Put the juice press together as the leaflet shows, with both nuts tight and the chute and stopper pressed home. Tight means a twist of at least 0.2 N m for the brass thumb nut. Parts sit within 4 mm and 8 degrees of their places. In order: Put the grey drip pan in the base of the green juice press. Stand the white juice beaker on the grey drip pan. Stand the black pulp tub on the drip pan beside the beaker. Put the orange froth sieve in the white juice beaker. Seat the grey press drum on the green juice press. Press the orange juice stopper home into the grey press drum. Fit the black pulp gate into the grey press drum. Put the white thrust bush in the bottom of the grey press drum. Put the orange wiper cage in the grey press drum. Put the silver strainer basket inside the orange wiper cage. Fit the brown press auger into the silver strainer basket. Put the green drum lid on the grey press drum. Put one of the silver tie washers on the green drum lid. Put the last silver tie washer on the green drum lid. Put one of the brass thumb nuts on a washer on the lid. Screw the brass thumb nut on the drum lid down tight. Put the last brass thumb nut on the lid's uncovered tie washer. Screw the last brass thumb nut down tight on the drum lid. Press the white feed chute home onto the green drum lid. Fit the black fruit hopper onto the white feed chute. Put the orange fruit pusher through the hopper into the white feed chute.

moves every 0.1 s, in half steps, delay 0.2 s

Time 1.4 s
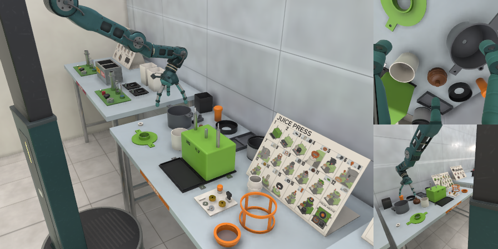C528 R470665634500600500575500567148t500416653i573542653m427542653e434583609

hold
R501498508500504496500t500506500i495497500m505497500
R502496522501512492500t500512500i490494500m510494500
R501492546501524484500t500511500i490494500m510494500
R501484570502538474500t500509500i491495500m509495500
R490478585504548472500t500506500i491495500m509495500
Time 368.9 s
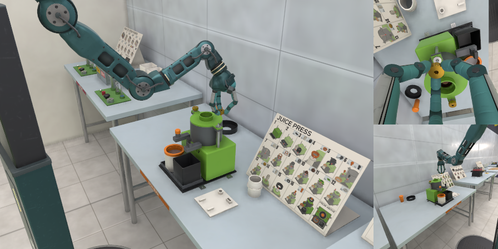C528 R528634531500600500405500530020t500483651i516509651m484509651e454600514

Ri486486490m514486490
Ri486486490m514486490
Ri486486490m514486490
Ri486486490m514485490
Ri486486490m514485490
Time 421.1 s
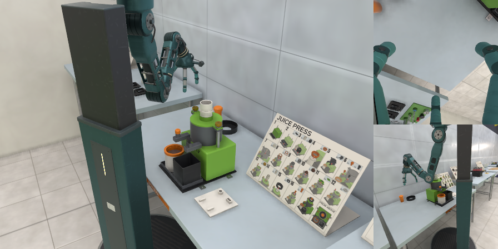C528 R488645632494600499417495444140t500421653i567539653m432539653e461635580

R500522500e505532510
hold
hold
hold
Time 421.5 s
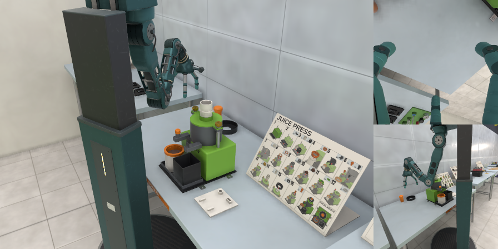C528 R488650632494600499418495444140t500421653i567539653m432539653e461642582

hold
hold
R511512506500502500500
R524526510
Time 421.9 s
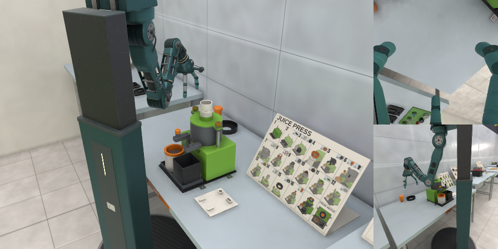C528 R488650632494600499417495444140t500421653i567539653m432539653e461641582

R541546515501506498500
R558562521501508496500
R570572523501508496500
R577574523501510496500
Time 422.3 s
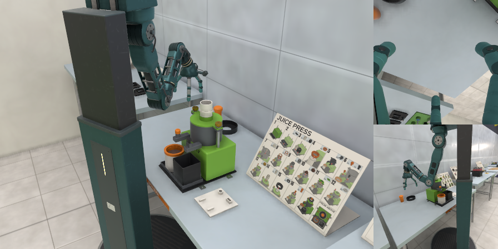C528 R497660635495600499415495447140t500421653i567539653m432539653e462642580

R579574521501510496500
R580572519501510496500
R582572518501508496500
R586570515502508494500
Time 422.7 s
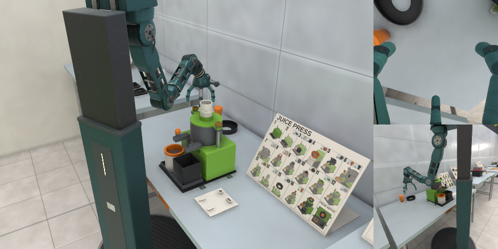C528 R514676640496600499412496453140t500421653i567539653m432539653e467641580

R585570510502510494500
R585568510501510496500
R584564508501508496500
R578558504502506494500
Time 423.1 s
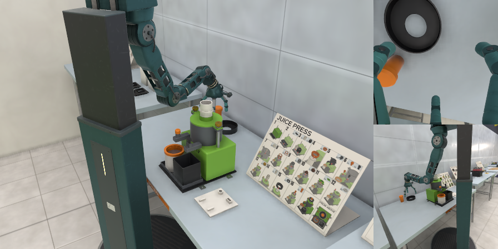C528 R532691642497600499409497459140t500421653i567539653m432539653e475637585

R560542502502506494500
R539526502
R521512500
hold
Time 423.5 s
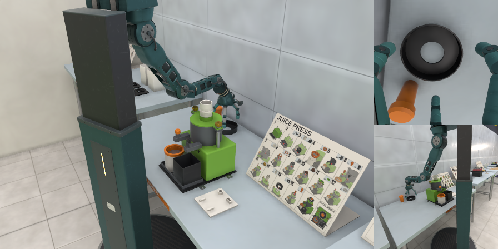C528 R545701643499600500407499463140t500421653i567539653m432539653e484631590

hold
hold
hold
hold
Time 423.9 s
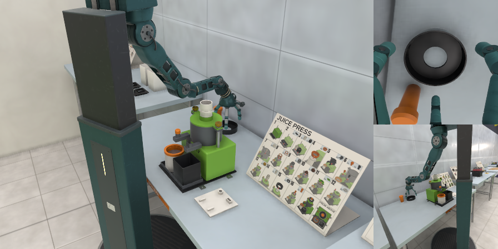C528 R546701643500600500407500463140t500421653i567539653m432539653e485631590

R499500502
hold
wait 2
R502508501
R502518501
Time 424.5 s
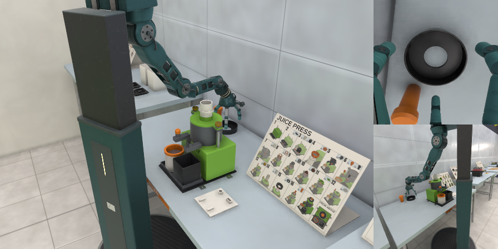C528 R546701643500600500407500463140t500421653i567539653m432539653e485631590

R501532498
R501540498
R500532500
R499520502
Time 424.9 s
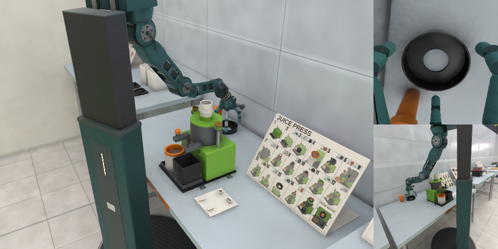C528 R546708643500600500407500463140t500421653i567539653m432539653e486629591

hold
hold
R501500498
hold
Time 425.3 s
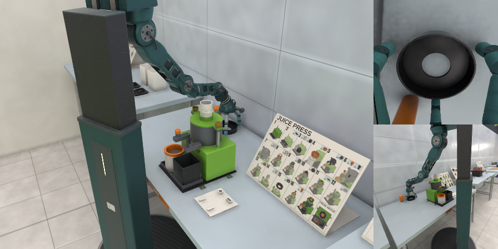C528 R546710643500600500407500463140t500421653i567539653m432539653e487628593

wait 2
Rt500506500i496498500m504498500
Rt500512500i491495500m509495500
Rt500512500i490494500m509495500
Rt500507500i496498500m504497500
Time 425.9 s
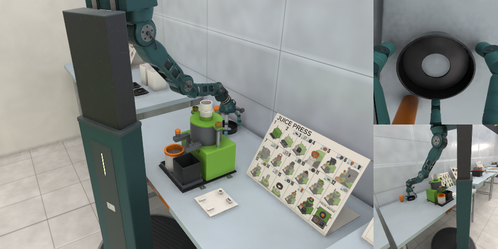C528 R546710643500600500407500463135t500425653i565538653m434538653e487628592

Rt500501501i494497501m505497501
Rt500510502i483490502m518490502
Rt500520501i470483500m530483500
Rt500521500i470483499m530483499
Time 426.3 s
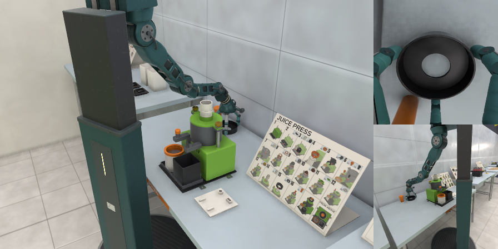C528 R546710643500600500407500463121t500432653i559534653m440534653e487628592

hold
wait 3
R500494500
R500484500
R500462500
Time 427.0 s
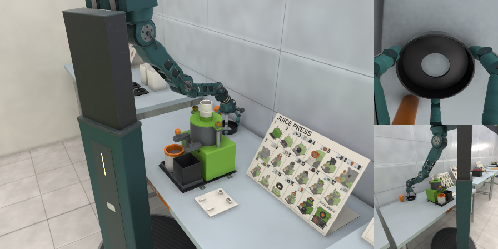C528 R546710643500600500407500463117t500433653i557533653m442534653e487628592

R497438495500502500500
R495412490
R492398487499504502500
R490390484499504502500
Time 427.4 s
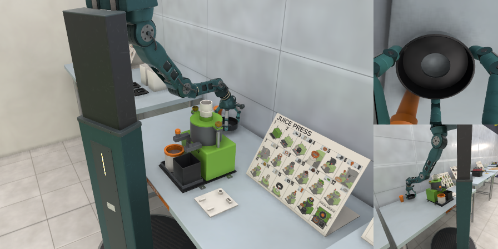C528 R546700642500600500407500464117t500433653i557533653m442534653e483632588

R491386482499504502500
R491384482499504502500
R492384485500504500500
R492384485498504499500
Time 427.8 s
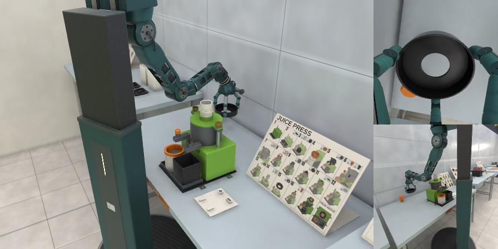C528 R544676639500600501406500466117t500433653i557533653m442534653e482633587

R491384482497504501500i472483499m528482499
R490384484499504502500i472483499m528482499
R492384485499504502500i472482499m528482499
R492388485497504501500i472482499m528482499
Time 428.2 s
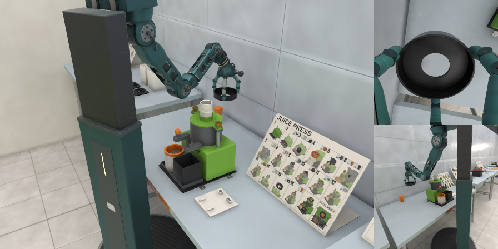C528 R541651635501600501405501469117t500433653i557533653m442534653e486629591

R492396485497504501500i472482499m528482499
R495420490499504502500i472482499m528482499
R498448493i472482499m528482499
R499474496i472482499m528482499
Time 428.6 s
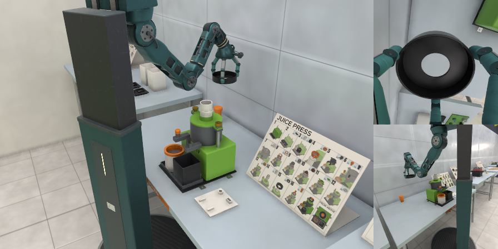C528 R539628632500600501404501471117t500433653i557533653m442534653e493621597

Ri472482499m528482499
Ri472482499m528482499
Ri472482499m528481499
Ri472482499m528481499
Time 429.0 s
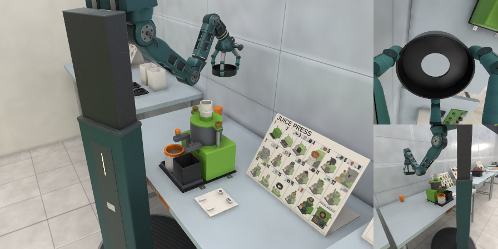C528 R539624631500600500404500472117t500433653i557533653m442534654e495619598

Ri472482499m528481499 B494500499
Ri472482499m528481499 B484500496
Ri472482499m528481499 B472500494
Ri472482499m528481499 B461500492
R494494492i473482499m528481499 B452500490
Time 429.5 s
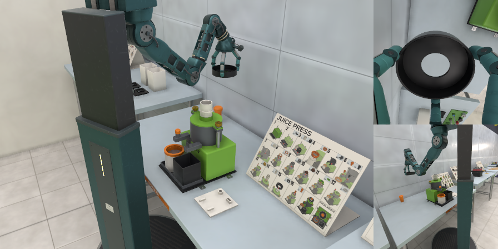C528 R539625627499600500404499474117t500433653i557533653m442534654e492619592

Ri473482499m527481499 B445500488
Ri473482499m527481499 B439500485
Ri473481499m527481499 B435501483
Ri473481499m527481499 B435501482
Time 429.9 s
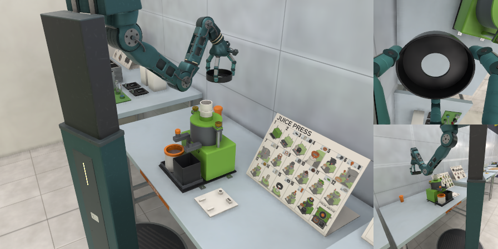C528 R528624605500600500403500477117t500433653i557533653m442534654e480619571

Ri473481499m527481499 B435501483
Ri473481499m527481499 B438501484
Ri473481499m527481499 B444501485
Ri473481499m527480499 B451500488
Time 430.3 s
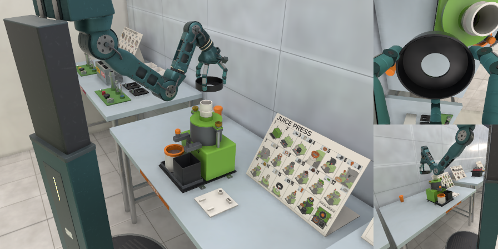C528 R515624577500600500402500482117t500433653i557533653m442534654e465619546

Ri473481499m527480499 B459500490
Ri473481499m527480499 B470500491
Ri473481499m527480499 B481500493
Ri473481499m527480499
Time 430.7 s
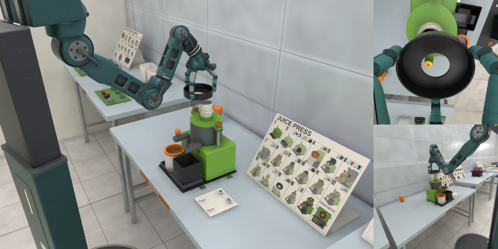C528 R504624558500600501401500486117t500433653i557533653m442534654e455619531

Ri473481499m527480499
Ri473481499m527480499
Ri473481499m527480499
Ri473481499m527480499
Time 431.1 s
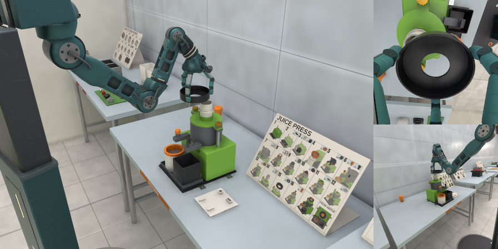C528 R503624555500600500401500486117t500433653i557533653m442534654e454619529

Ri473481499m527480499
Ri473481499m527480499
Ri473481499m527480499
Ri473480499m527480499
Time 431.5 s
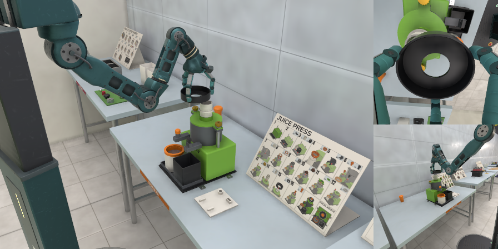C528 R503624555500600500401500486117t500433653i557533653m442534654e454619529

Ri473480499m527480499
R500500498i473480499m527479499
R508502499500502500500i473480499m527479499
R520506501500506500500i473480499m527479499
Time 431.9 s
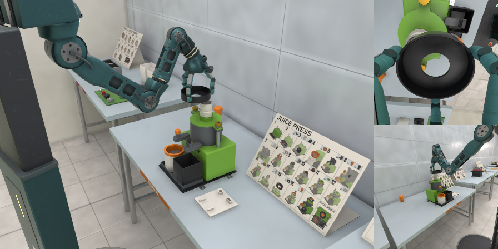C528 R503624555500600500401500486117t500433653i557533653m442534654e454619529

R538512502500510500500i473480499m527479499
R548518502500514500500i473480499m527479499
R540516501500512498500i473480499m526479499
R527510498500508498500i474480499m526479499
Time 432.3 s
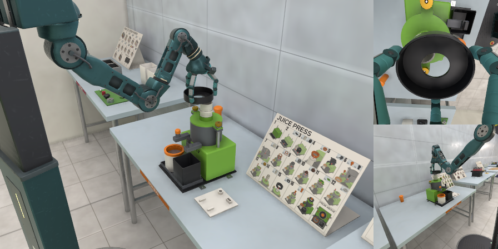C528 R509626555499600500400499492117t500433653i557533653m442534654e456617529

R512502500i474480499m526479499
R504498501i474480499m526479499
Ri474480499m526479499
Ri474480499m526479499
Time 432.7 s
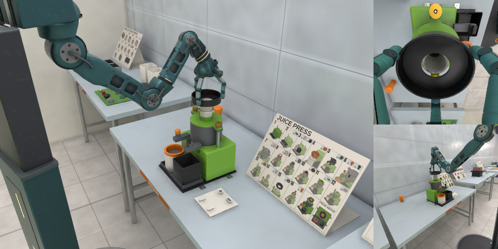C528 R514628556500600500400500497117t500433653i557533653m442534654e457616528

Ri474480499m526479499
R498502500i474480499m526479499
R498502502498500500500i474480499m526479499
R498504502i474480499m526479499
R500506500i474480499m526479499
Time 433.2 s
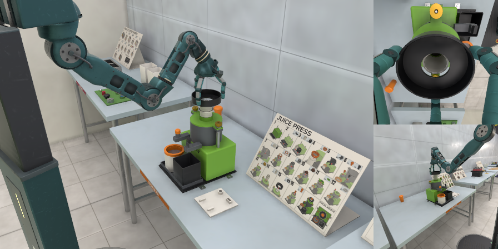C528 R514628556500600500400500497117t500433653i557533653m442534654e457617529

R500508500i474480499m526479499
R500510500i474480499m526479499
R500510500i474480499m526478499
R500508500i474480499m526478499
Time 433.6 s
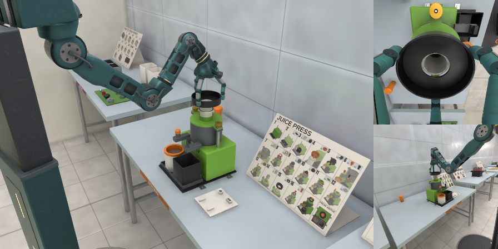C528 R514630556500600499400500497117t500433653i557533653m442534654e456617528

Ri474480499m526478499
Ri474480499m526478499
Rt500521500i474480499m526478499
Ri474480499m526478499
Ri474480499m526478499
Ri474480499m526478499
Ri474480499m526478499
R498498498i474480499m526478499
Ri474480499m526478499
Ri475480499m526478499
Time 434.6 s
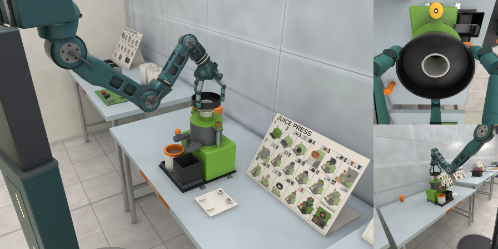C528 R514631556500600499400500497117t500433653i557533653m442534654e456618528

R500500500i475480499m526478499
Ri475480499m526478499
R500504500i475480499m526478499
R500512500i475479499m526478499
R500518500i475479499m525478499
R500520500i475479499m525478499
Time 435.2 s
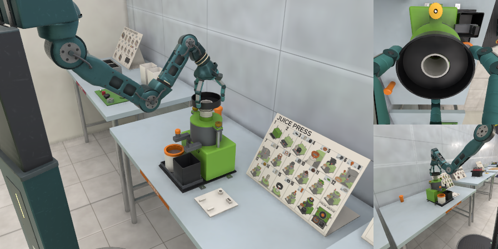C528 R514632556500600499400500497117t500433653i557533653m442534654e456619528

R500520500i475479499m525478499
R498514500i475479499m525478499
R500508500i475479499m525478499
R500506500i475479499m525478499
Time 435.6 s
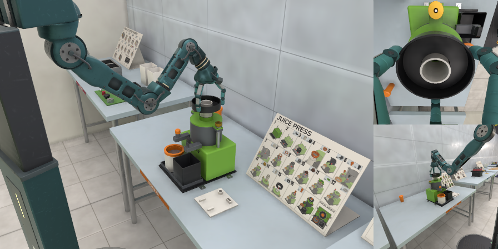C528 R514636556500600499400500497117t500433653i557533653m442534654e454621526

R500506500i475479499m525478499
Ri475479499m525478499
Ri475479499m525478499
Ri475479499m525478499
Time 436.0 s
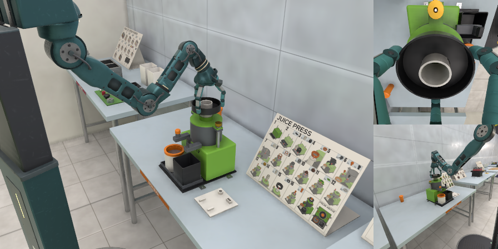C528 R514638556500600500400500497118t500433653i558533653m442534653e454621526

Ri475479499m525478499
Rt500511501i487490501m513489501
Rt500501500i500500501m500500501
Rt500499500i501500500m499500500
Rt500498500i501501500m499501500
Rt500498500i501501500m499501500
Rt500498500i502501500m498501500
Rt500495500i505503500m495503500
Ri504502499m496502499
Rt500497499m498501499
hold
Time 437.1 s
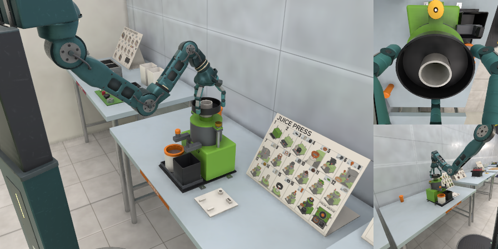C528 R514638556500600499400500497129t500427653i563536654m437537654e454621526

hold
Rm499500500
hold
Ri501500500
hold
R500492500
R500480500
R500472500
